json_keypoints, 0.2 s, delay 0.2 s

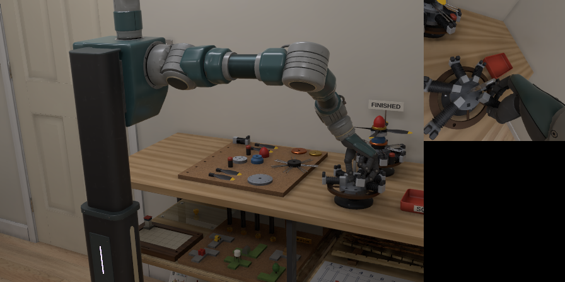R 355 -557 100, -13 6 -99, 44 -89 -11, 20, tips 15 29 124, 24 63 125, 7 64 125, -10 42 56, -22 42 51. Base. Camera -1106 -951 695, 82 49 -30, 50 -86 -5
{"arm": {"points": [370.3, -563.9, 219.3, 346.4, -539.6, 102.5, 364.0, -574.9, 98.3], "thumb": [14.7, 28.9, 124.4], "index": [24.0, 63.3, 125.4], "middle": [6.7, 63.8, 124.9], "ring": [-10.0, 42.5, 56.1], "little": [-21.9, 41.6, 51.1]}, "base": [0.0, 0.0, 0.000]}

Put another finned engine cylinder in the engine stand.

{"arm": {"points": [369.3, -562.7, 211.7, 349.6, -545.6, 93.9, 360.5, -567.9, 91.4], "thumb": [17.0, 50.7, 116.7], "index": [22.0, 50.9, 121.7], "middle": [5.5, 53.6, 120.5], "ring": [-10.5, 42.0, 56.7], "little": [-21.2, 40.8, 51.8]}, "base": [0.0, -0.1, 0.000]}
